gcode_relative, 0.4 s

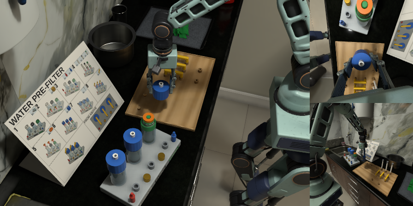R 499 9 153, 1 -1 -100, 98 19 1, 58. Base. Camera 370 883 1082, 11 -65 -75, -98 -17 0

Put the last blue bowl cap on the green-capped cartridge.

G91 G1 X7.0 Y52.9 Z35.6 A0.1 B0.5 C43.9 S49.2
